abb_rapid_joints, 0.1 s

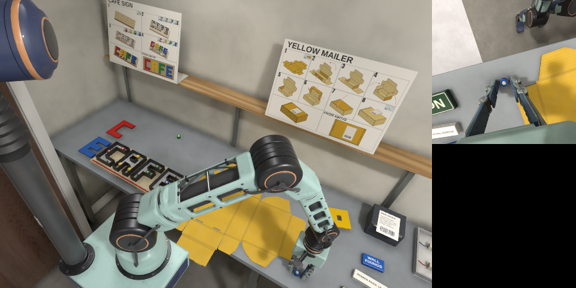R joints 56 51 5 99 -8 31 -46, 339 -398 804, -1 0 -100, -1 100 0, 33. Torso joints 394. Base. Camera -203 -332 1760, 66 36 -66, 52 -85 5
MoveAbsJ [56.0,51.0,5.2,99.1,-8.2,30.6,-46.1], vmax, fine, tool0;
g_MoveTo 32.8;
Set_torso [393.9];
Set_base [0.0,0.0,0.0];

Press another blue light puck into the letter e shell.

g_MoveTo 8.8;
Set_base [0.0,0.2,0.0];
